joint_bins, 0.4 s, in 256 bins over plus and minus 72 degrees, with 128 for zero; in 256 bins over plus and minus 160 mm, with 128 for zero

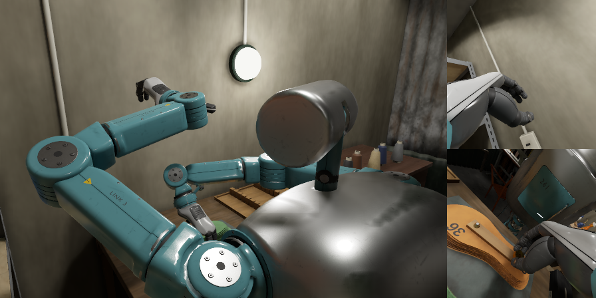R joints 97 -9 -92 55 121 -106 -118, 414 48 80, 0 0 -100, -100 -10 0, 15, tips 15 31 124, 24 58 125, 6 63 125. L joints 123 31 -80 112 24 -93 90, 589 110 470, 84 -1 -55, -53 -23 -81, 31, tips 15 -24 125, 24 -70 125, 6 -70 125. Torso joints 267. Base. Camera -218 432 614, 78 -55 -30, -58 -82 0

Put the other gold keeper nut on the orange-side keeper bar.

127 128 128 128 127 128 128 0 128 128 128 128 128 128 128 128 128 128 128 128 128 128 128 128 84 128 128 128 128 128 128 128 128 128 128 128 128 128
